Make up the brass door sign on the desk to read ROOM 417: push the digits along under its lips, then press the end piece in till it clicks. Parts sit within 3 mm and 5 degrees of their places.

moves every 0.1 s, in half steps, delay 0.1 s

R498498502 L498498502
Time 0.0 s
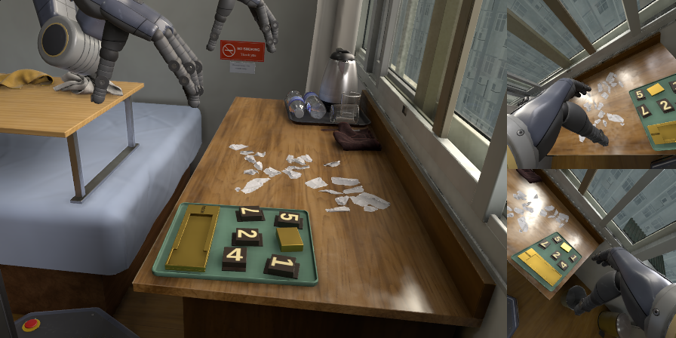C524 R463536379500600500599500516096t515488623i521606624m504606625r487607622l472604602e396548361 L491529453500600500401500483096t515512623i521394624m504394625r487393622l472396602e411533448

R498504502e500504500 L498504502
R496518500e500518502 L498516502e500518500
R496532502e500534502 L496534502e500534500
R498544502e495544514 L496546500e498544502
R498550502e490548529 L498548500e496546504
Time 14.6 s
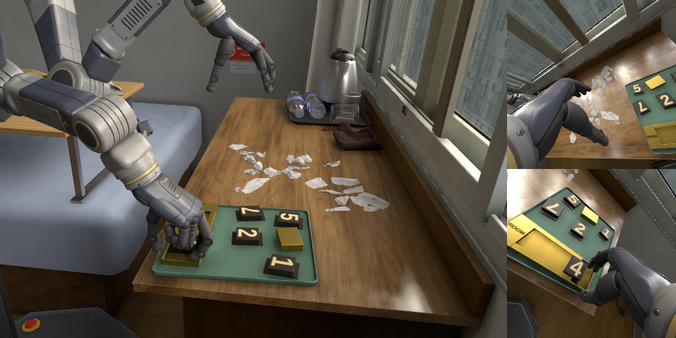C524 R468604394490599500599510495049t515515624i524579625m506578625r490540566l478539559e382550434 L491549453500600500401500483096t515512623i521394624m504394625r487393622l472396602e412553448

R500500562e486466527
R499498560e487468525
R501498554e491470521
R502498542e493482510
R500500528e492496500
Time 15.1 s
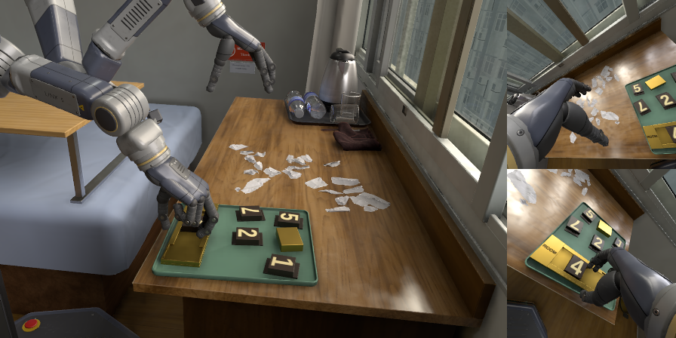C524 R468604411490599500599510495049t515515624i524579625m506579625r490540566l478539559e377540440 L491549453500600500401500483096t515512623i521394624m504394625r487393622l472396602e412552448

Re494502496
R498500504
hold
hold
hold
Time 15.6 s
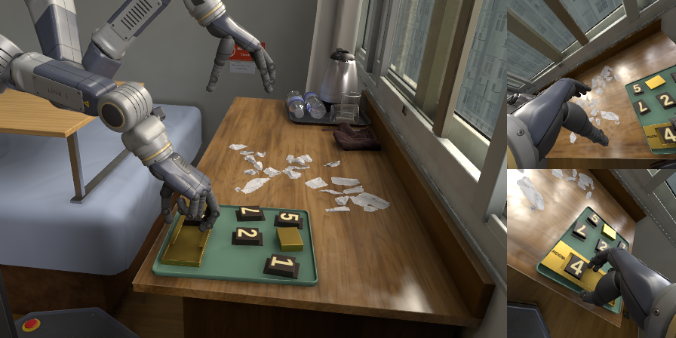C524 R468604415490599500599510495049t515515624i524579625m506579625r490540566l478539559e376540440 L491549453500600500401500483096t515512623i521394624m504394625r487393622l472396602e412552448

hold
R498500498
R496500496
hold
R498500500
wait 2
R498500504
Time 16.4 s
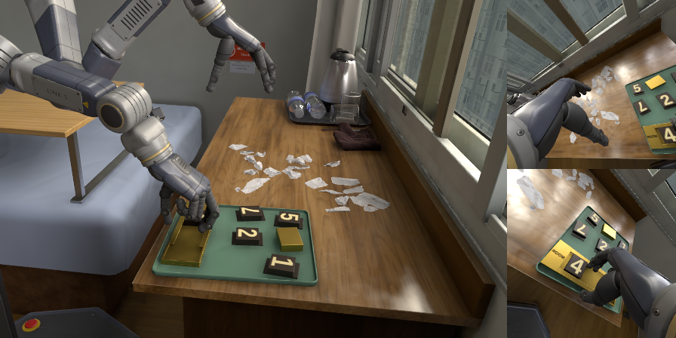C524 R468605415490599500599510495049t515515624i524579625m506579625r490540566l478539559e376540440 L491549453500600500401500483096t515512623i521394624m504394625r487393622l472396602e412552448

R497500510500502500500
R495498514
R495498514500502500500e492498498
R496500508500502500500e494504494
hold
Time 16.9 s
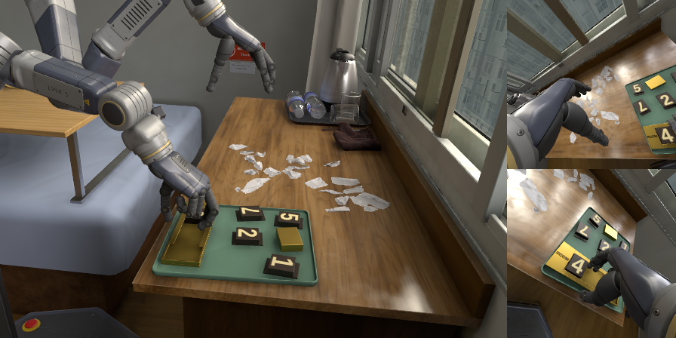C524 R468605417489599500599511493049t515515624i524579625m506579625r490540566l478539559e375539441 L491549453500600500401500483096t515512623i521394624m504394625r487393622l472396602e412553448

hold
hold
Re491524477
Re481546453
Re481552441
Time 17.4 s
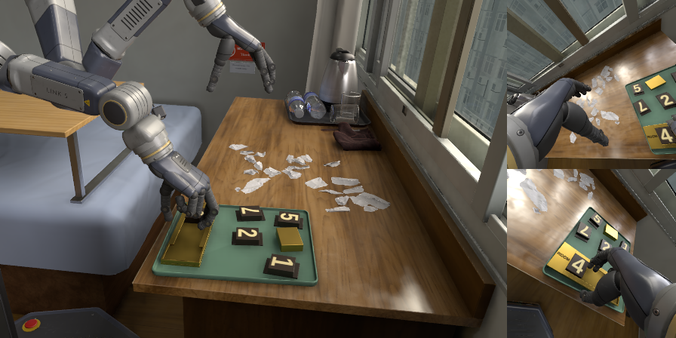C524 R468605417490599500599510493049t515515624i524578625m506579625r490540566l478539559e373541438 L491549453500600500401500483096t515512623i521394624m504394625r487393622l472396602e412552448

R498498500i500501500e484550439
Re490548436
Re494546434
Re498544432
R498500502e504540432
